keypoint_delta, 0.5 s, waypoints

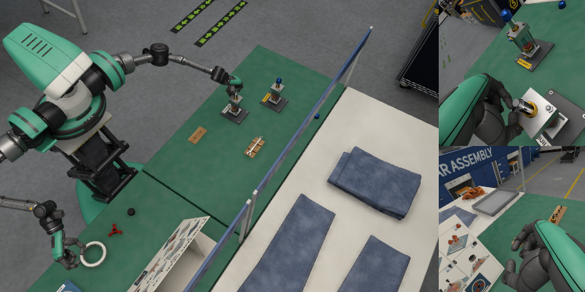R -470 1302 360, 72 67 -18, -25 1 -97, 6, tips 17 32 106, 18 62 108, 7 43 74, -9 40 66, -22 39 59. L 104 1446 1278, 0 100 0, -81 0 -59, 0, tips 18 -34 106, 19 -54 108, 6 -43 70, -10 -40 62, -21 -39 56. Base. Camera 1574, 1 84 55, 100 -2 0

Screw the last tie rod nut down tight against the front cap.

R500500500t500500500i500500500m500500500r500500500l500500499 L498504499500501499500501499t501491495i502509494m500499499r500499499l500499499 B500500500
